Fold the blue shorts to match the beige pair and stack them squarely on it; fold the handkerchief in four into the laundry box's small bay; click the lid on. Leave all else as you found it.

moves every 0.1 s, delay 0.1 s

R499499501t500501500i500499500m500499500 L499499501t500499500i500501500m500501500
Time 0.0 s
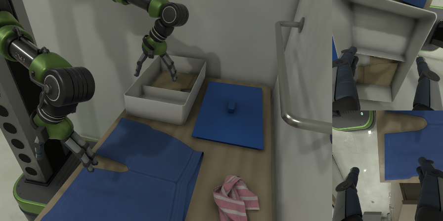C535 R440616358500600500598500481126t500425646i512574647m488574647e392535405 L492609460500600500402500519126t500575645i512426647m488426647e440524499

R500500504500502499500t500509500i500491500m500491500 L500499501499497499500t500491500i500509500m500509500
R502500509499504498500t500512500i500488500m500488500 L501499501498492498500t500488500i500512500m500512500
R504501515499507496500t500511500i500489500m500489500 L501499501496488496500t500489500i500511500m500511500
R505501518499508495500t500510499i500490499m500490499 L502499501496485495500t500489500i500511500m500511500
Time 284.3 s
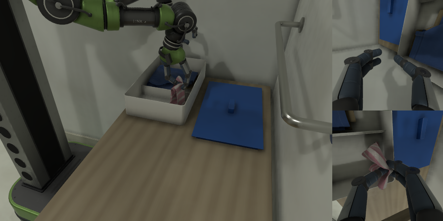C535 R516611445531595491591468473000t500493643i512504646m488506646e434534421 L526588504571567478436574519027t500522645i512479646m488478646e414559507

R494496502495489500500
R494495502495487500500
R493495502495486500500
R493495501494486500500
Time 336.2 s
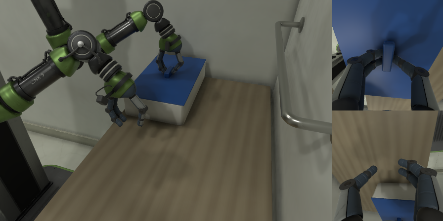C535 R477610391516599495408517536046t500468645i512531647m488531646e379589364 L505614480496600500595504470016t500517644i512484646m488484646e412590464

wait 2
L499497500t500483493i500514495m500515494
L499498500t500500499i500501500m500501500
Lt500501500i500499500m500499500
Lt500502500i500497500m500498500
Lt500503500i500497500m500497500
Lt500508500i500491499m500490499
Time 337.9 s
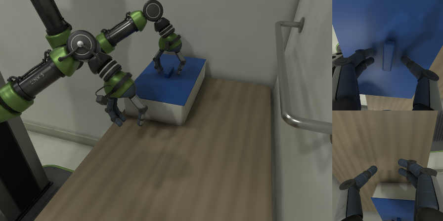C535 R477609391516599495408517536046t500468645i512531647m488531646e379589365 L504613480496600500595504470059t500538645i512463646m488462647e413589464

R499478500e500477500 L499477499e500478500
R498474500e501475500 L498473499e501475500
R499468499e502474501 L499468499e502474500
R499469499e502474501 L499469499e502474500
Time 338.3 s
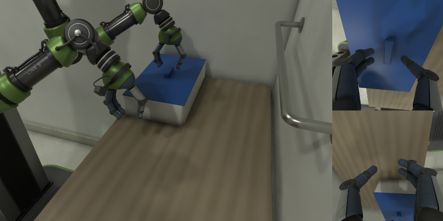C535 R477600391516599495408517536046t500468645i512531647m488531646e380580365 L504604480496600500595504470059t500538645i512463646m488462647e413581464

R499471499e502474501 L499471500e502474500
R499474500e501474500 L499473500e501474500
R499474500e501474500 L499473500e501474500
R499475500e500474500 L499474499e500474500
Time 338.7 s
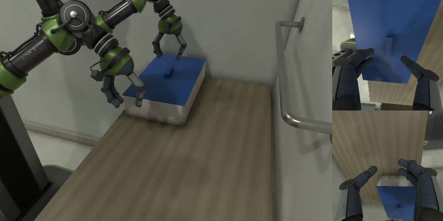C535 R477591391516599495408517536046t500468645i512531647m488531646e380571365 L504594480496600500595504470059t500538645i512463646m488462647e413572465

R499474499e500474500 L499474499e500474500
R499473499e500474500 L499473499e500474500
R499472499e501474500 L499472500e501474500
R499473500e501474500 L499472500e501474500
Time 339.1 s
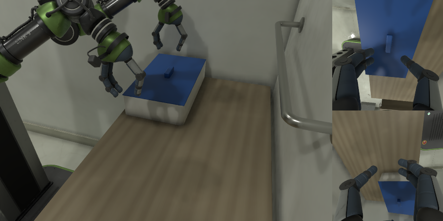C535 R477582391516599495408517536046t500468645i512531647m488531646e380562365 L505585480496600500595504470059t500538645i512463646m488462647e413563465

R498473500e500474500 L499473500e500474500
R498474500e500474500 L499474499e500474500
R498474499e500474500 L498473499e500474500
R499474499e500474500 L498474499e500474500
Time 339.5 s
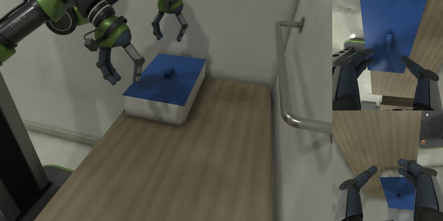C535 R477572391516599495408517536046t500468645i512531647m488531646e380553365 L505576480496600500595504470059t500538645i512463646m488462647e413554465

R499474499e501474500 L498473499e500474500
R499474499e501474500 L499474499e500474500
R499476500e500474500 L499475500e500474500
R499479500e499474499 L499479500e498474500
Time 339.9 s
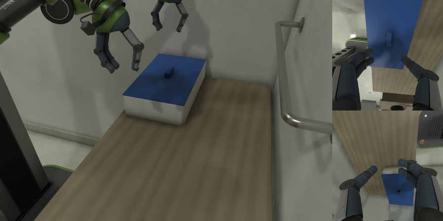C535 R477564391516599495408517536046t500468645i512531647m488531646e380544365 L505567480496600500595504470059t500538645i512463646m488462647e413545465

R498485500e498480499 L499485500e498480500
hold
R498497499 L498496499
hold
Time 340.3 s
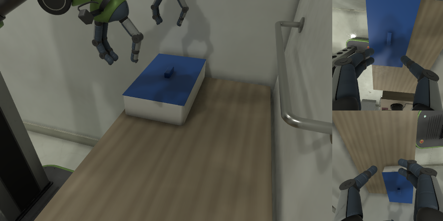C535 R477560391516599495408517536046t500468645i512531647m488531646e379539364 L504564480496600500595504470059t500538645i512463646m488462647e412540464

hold
hold
hold
hold
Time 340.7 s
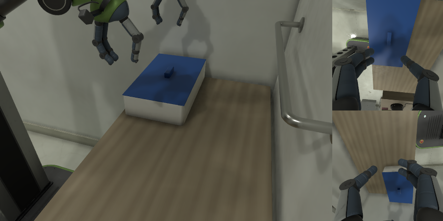C535 R477560391516599495408517536046t500468645i512531647m488531646e379539364 L505564480496600500595504470059t500538645i512463646m488462647e412540464

hold
hold
hold
hold
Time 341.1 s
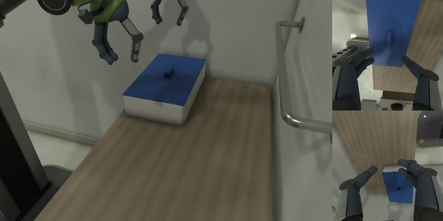C535 R477560391516599495408517536046t500468645i512531647m488531646e379539364 L504564480496600500595504470059t500538645i512463646m488462647e412540464

done
